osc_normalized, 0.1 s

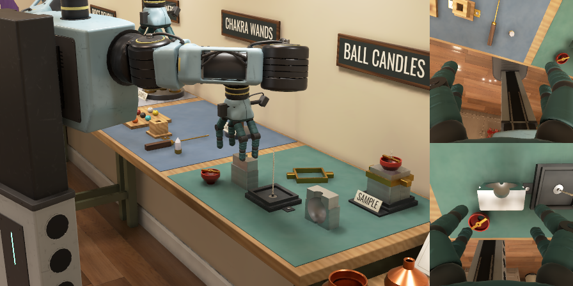R 353 -221 104, 0 0 -100, -27 -96 0, 87, tips 18 -52 131, 19 52 131, -19 52 131, -19 -52 131. L 385 109 295, 0 0 -100, 0 -100 0, 112, tips 19 66 131, 19 -66 131, -19 -66 131, -19 66 131. Camera -776 -1222 643, 68 65 -33, 69 -73 -1

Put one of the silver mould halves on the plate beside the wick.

[0.000, -0.001, -0.021, 0.000, 0.000, 0.000, -0.57, 0.000, 0.000, 0.000, 0.000, 0.000, 0.000, 0.000, 0.000, 0.000, 0.000, 0.000, 0.000, 0.000, 0.000, 0.000, 0.000, 0.000, 0.000, -1.00, 0.000, 0.000, 0.000, 0.000, 0.000, 0.000, 0.000, 0.000, 0.000, 0.000, 0.000, 0.000]
